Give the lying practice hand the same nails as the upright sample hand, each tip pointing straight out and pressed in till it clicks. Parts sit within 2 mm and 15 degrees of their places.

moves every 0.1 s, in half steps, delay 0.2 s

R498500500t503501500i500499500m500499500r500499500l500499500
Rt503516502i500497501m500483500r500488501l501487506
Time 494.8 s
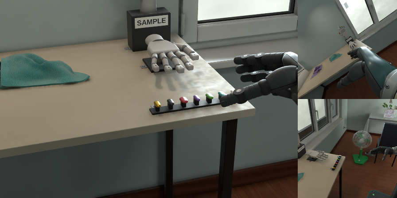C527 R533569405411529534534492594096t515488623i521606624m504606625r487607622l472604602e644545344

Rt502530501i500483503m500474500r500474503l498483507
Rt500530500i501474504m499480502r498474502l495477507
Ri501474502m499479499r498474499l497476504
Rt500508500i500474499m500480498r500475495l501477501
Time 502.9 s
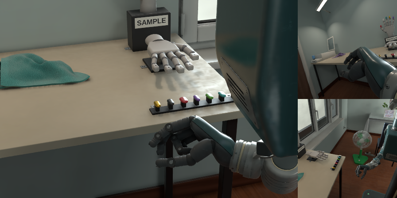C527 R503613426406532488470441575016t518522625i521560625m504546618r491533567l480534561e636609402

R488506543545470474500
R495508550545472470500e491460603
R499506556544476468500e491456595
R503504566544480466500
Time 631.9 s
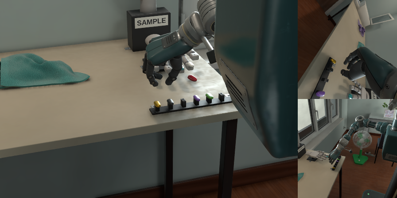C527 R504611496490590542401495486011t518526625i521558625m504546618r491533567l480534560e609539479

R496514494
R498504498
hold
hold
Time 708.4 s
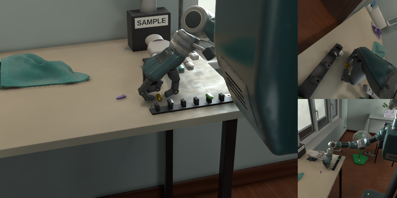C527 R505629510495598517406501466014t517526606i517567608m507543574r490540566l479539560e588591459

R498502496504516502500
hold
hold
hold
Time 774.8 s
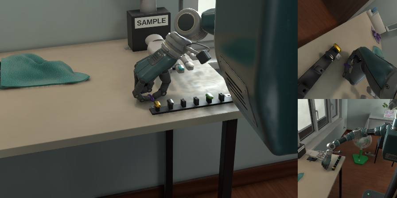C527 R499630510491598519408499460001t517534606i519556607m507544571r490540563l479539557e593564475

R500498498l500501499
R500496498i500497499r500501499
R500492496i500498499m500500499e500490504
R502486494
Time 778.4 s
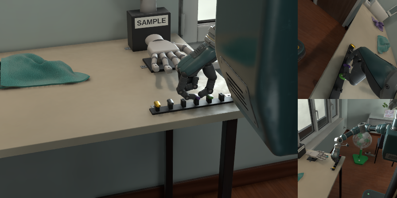C527 R527624499504600501403504477001t518534607i519556608m507544568r490541560l479540555e619555474

hold
hold
R498500496
hold
hold
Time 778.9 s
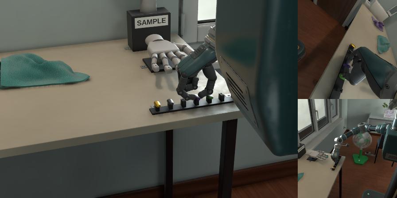C527 R527625499504600501403504477001t518534607i519555608m507544568r490541560l479540555e619556474

hold
hold
R498502498
hold
hold
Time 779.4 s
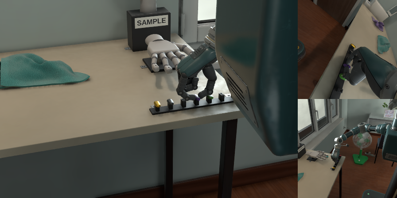C527 R527625499504600501403504477001t518534607i519555608m507544568r490541560l479540555e619556474

hold
Rt500501499i500499499
Rt499500500i500499500
Rt500499500i500501500
Rt500498500i500502500
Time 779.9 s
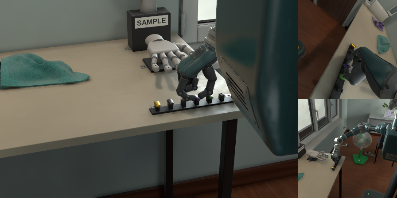C527 R527625499503600501403504477001t518534607i519556608m507544568r490541560l479540555e619556474

Rt500497500i500503500
Rt500496500i500504500
Ri500504500
Rt501500500
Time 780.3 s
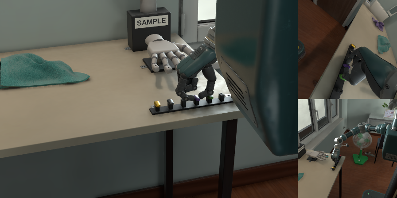C527 R527625499503600501403503477005t517531607i519558608m507544568r490541560l479540555e619556474

Rt500501500
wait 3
R502498498
R502494498
R502488498i499502500m500500501r500500501l500500501e502488502
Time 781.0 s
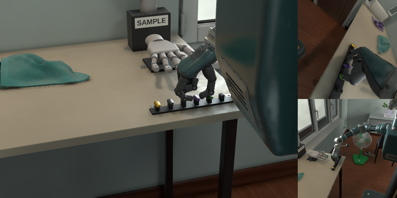C527 R527625499504600501403504477007t518530607i519561608m507544568r490541560l479540555e619556474

R500482498t500501500m500500503r500500502l500499502
R500478500i499501500m500500504r500499504l500499503
R506474500504502502500m500500504r500499504
R516472501512504505500r500500502l500500502
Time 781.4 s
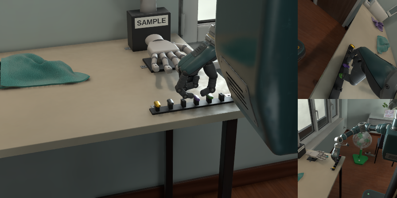C527 R527623499503600501403504477008t518530607i518563608m507544569r490541561l478540556e620554474

R536474504520504509500r500500502
R552478507527506511500m500500501l501500501
R565486511529506513500l501500501
R567494511529506513500e582490454
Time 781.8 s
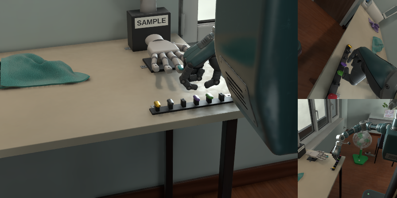C527 R531617500500600509402502479007t518531607i518563608m507544573r490540565l478539558e627551472

R563502509529506513500
R552506507531506512500
R536508502527506511500
R520504501522506509500
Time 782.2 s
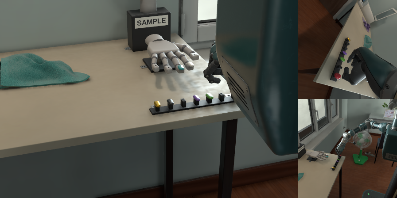C527 R545615504491595531401496484007t518531607i518563608m507544574r490540566l479539559e644549462

R508502500514504505500
hold
hold
hold
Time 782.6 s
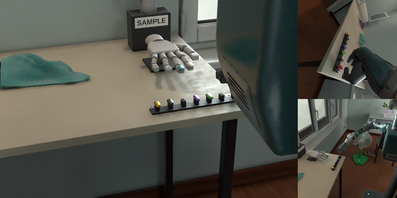C527 R551616505487588546401492487007t518531607i518563608m507544574r490540566l479539559e651551456

Rt501499511i503489502m499496506r500493501l502495501
Rm499499508
Rt501499510i502489502m499499509
Rt500497506i500489500m500500509
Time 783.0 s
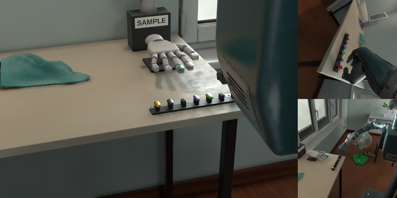C527 R551616505487588546401492487004t518530613i520557610m506541578r490536567l480536560e652551456

Rt500496505i500492501m500499508
Rt499495504i499496503m500499507
Rt499495504i499501505m500499507
Ri500504505m500499507
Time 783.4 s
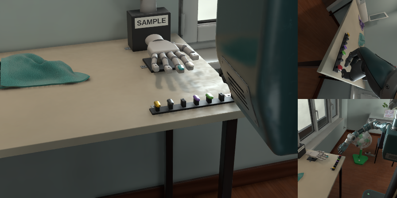C527 R551616505487588546401492487002t518526622i521545611m506541589r491533567l480534560e651551456

Rt500498501i500505505m500500507
Ri500506505m500500507
Ri500505505m500501508
Ri501505505m499501507
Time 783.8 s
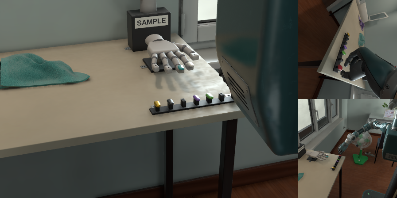C527 R551616505487588546401492487008t518522625i520550618m506540598r491533567l480534560e651551456

Ri501506504m499501507
Ri500505503m500502507
Rm500503507
Rm500504507
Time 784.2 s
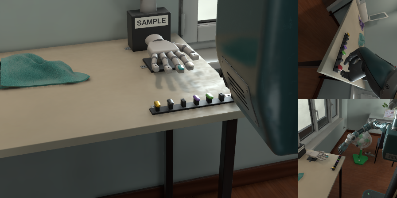C527 R551616505487588546401492487012t518522624i521557624m505541608r491533567l480534560e651551456

Rm500504507
hold
Rm500501502
hold
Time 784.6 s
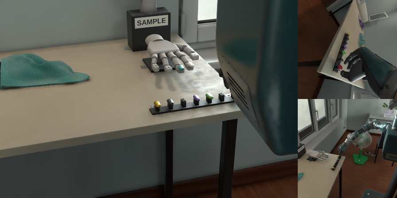C527 R551616505487588546401492487016t518522624i521559625m505546617r491533567l480534560e651551456

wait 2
R498510496500498500500
R498520496
R498520496
R498516496
R498512496
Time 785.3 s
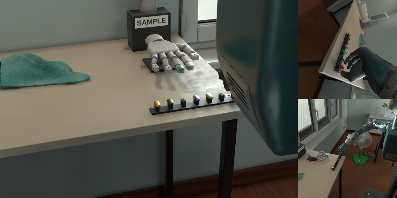C527 R551618505486588546401492487016t518522624i521559625m505547618r491533567l480534560e651552456

R498508496
hold
hold
hold
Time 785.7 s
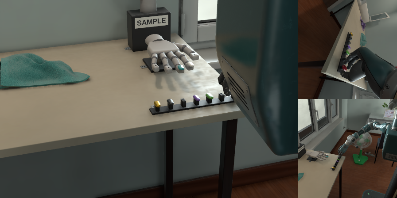C527 R551621505486588546401492486016t518522624i521559625m505547618r491533567l480534560e651553456

R500498498
hold
R500498498
hold
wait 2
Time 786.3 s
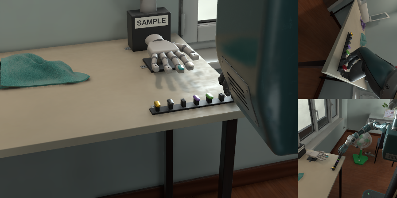C527 R551621505486588546401492486016t518522624i521559625m505547618r491533567l480534560e651553456

Rt500505500i501496500
hold
Ri500497500
R498500498
Rt500503500i499498499
Rt500504500
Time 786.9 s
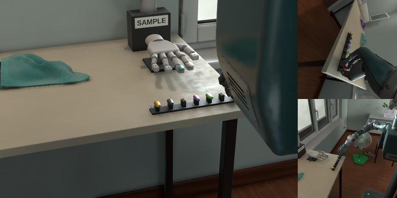C527 R551621505486588546401492487011t518526625i521556626m505547618r491533567l480534560e651553456

Ri500497499
Rt499505499
Ri500496499
Rt499504499i500496499
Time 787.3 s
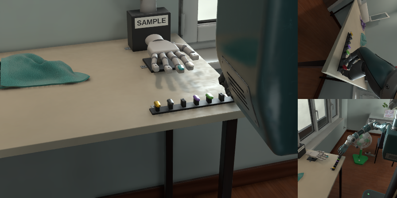C527 R551621505486588546401492487010t518527625i521556625m505547618r491533567l480534560e651553456

hold
hold
R500496498
R500494496
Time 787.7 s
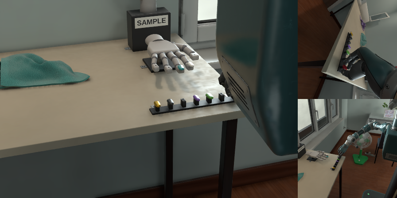C527 R551621505487588546401492487009t517527625i521556626m505547618r491533567l480534560e651553456

R498490496
R498486496
R498480498
R496472500498500498500
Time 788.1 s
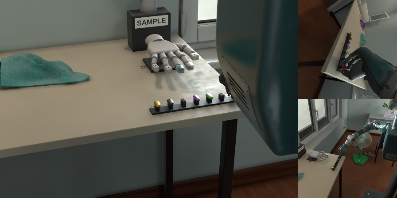C527 R551620505487588546401492487009t516527625i521556626m505547618r491533567l480534560e651553456

R489458517492500498500
R480446535486500497500
R465448562482500495500
R454458582478500495500
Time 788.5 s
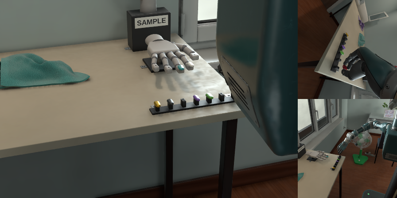C527 R550613507487590543401492487009t516527625i521556626m505547618r491533567l480534560e651550457

R447470593476500497500e409496561
R447478595478500497500
R452486587480500497500
R458494576482502497500
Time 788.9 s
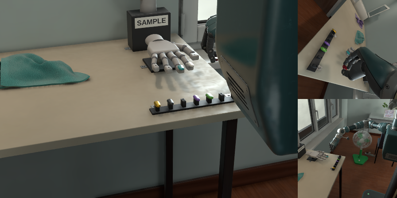C527 R541605525490596527401493488009t516527625i521556626m505546618r491533567l480534560e636547468

R465498564484502497500
R471500554488502497500
R480506539492502498500
R487508525494500498500
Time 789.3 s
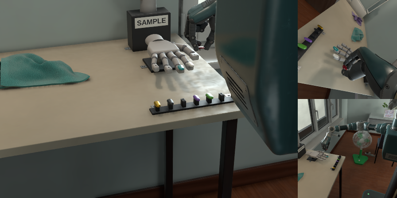C527 R532604541492599513401493489009t516527625i521556626m505546618r491533567l480534560e613549477

R495506510
hold
hold
hold
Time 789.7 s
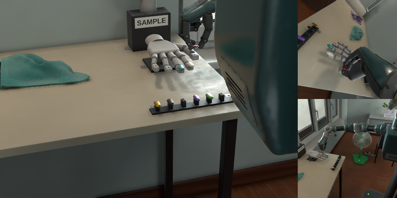C527 R529605546492599509401493489009t516527625i521556626m505546618r491533567l480534560e599550479

R502506496512504503500
R502514494522506505500e556506491
R503516490524506509500
R500510492522506509500
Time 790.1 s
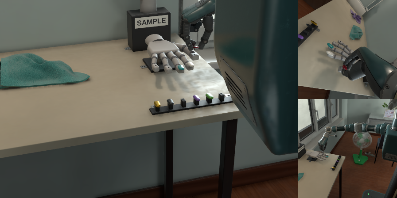C527 R530606546491598515401493490009t516527625i521556626m505546618r491533567l480534560e602550478

R498508494508504504500
R498506496492502498500
R496504498484502497500
R498502498486500497500
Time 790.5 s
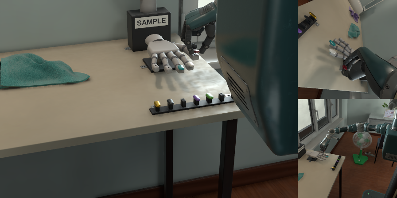C527 R530609545489596525401490493009t516527625i521556626m505546618r491533567l480534560e612552477

R500502498490500497500
R500504496494500496500
R500502496496500498500t502500500i500500499
Rt503500500
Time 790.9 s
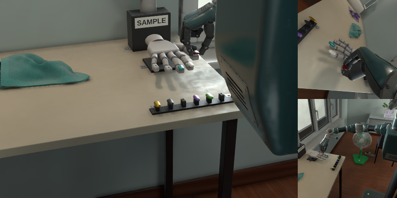C527 R530609545490598517401491495009t516527625i521556626m505546618r491533567l480534560e607552478

Rt505499499i499499499m499502502
Rt504500499i499497500m499503502
R498500498i499496500m498504503
R498502500492500496500t499501500i500495499m499505504
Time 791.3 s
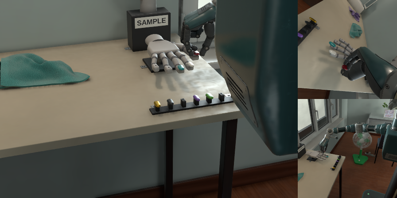C527 R530610545491599515400492495010t520526624i521557625m505545617r491533567l480534560e606552478

R498504502484498495500t496501501m500505504
R496504502484498495500t493502501m501506504
R498506500488498497500t492504500m502506504
R500508498490498499500t493505499m502507504
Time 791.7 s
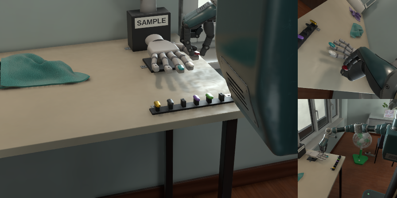C527 R530610546493599507400493494010t519526625i521555625m504546618r491533567l480534560e601552478

R500510496492498498500t497505499i500498498m502507505
R500512496t502503500i500499499m500508505
R500512496
R500516494
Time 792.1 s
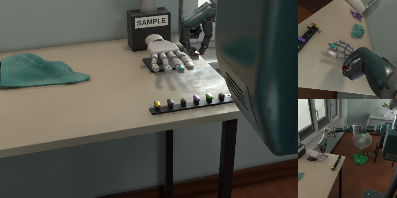C527 R530610546494600501400494493009t511527625i521554625m506546617r491533567l480534560e593552479

R498518496
R500518496
R500520496498500498500
R500520496t506501499i500501501m499500502
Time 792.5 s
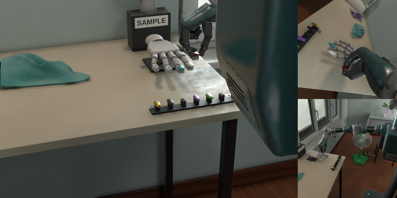C527 R530611546494600501400494493009t513527625i521555625m505546616r491533567l480534560e592552479

R500520496t510501498m499500503
Rt513503496i500502501m498501505
R504518498t512506496m498504506
Rt505508497i500499500m498508508
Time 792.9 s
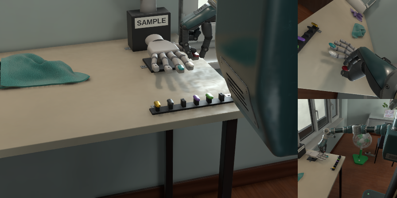C527 R529612545494600501400494493011t520524625i521556626m505543615r491533567l480534560e591553478

Rt497510499m499513510
Rt489505501i500502500m498512509
Rt482506500m497512509
Rt477508498i500502499m496510508
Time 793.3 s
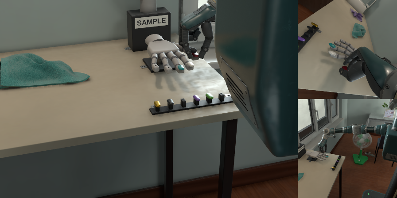C527 R529612545494600501400494493008t526527623i521556626m505543616r491533567l480534560e590553478

Rt479508497m497508508
Rt487507498m497507507
Rt505501501m498505507
Rt523494504m498505507
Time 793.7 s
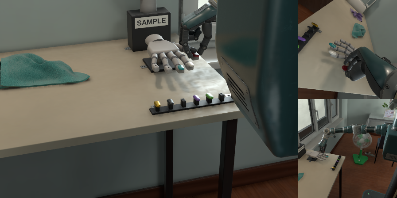C527 R530611545494600501400494493007t501529622i521558625m504544616r491533567l480534560e591553478

Rt530491503
Rt533491500m497508508
Rt523496497m496511509
Rt496503499m495514510
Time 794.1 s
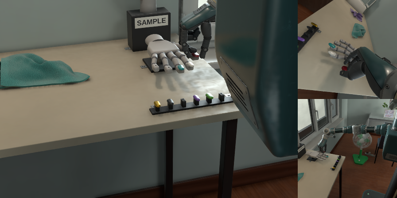C527 R529611545494600501400494493014t519521626i521558625m505541616r491533567l480534560e590553478

Rt483506500m494518511
Rt482506500m494520511
R506518498t490503499m495522512
R504510498m496521511
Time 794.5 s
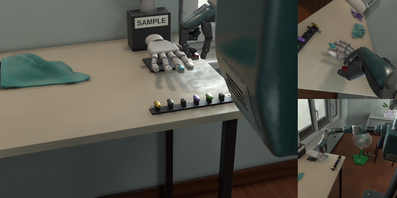C527 R529611545494600501400494493013t524522625i521558625m505542616r491533567l480534560e590553478

R502502498t498500500m497519511
R500492498m497516509
R496482496m497511508
R487472479506500502500m497505506e544486504
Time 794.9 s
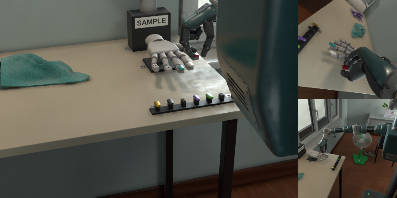C527 R530611545495600500400495494014t518524624i521558625m504547618r491533567l480534560e592552478

R480464459514500501500m501491498e578478500
R473474433518498503500m503489494e582484496
R460488416520498503500m503492493e574488488
R451500404522498503500e556486491
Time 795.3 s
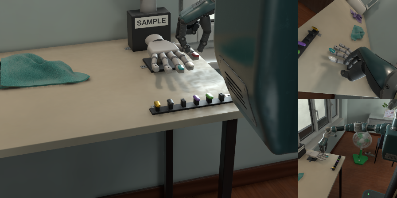C527 R527605540494600507400495493016t518524625i521558625m502552624r491533567l480534560e602549479

R447502397522498505500m501499498e540478494
R449510394522498505500
R449520394522498505500
R451528400522498505500
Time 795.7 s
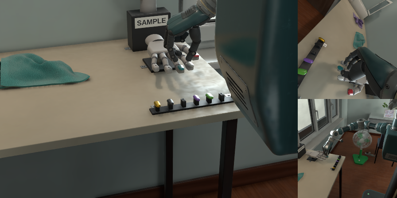C527 R517605520492597523401494491013t518524625i521558625m504546618r491533567l480534560e615544477

R453530406520498503500
R460528418518498503500
R467524432516500503500
R476524451514500503500
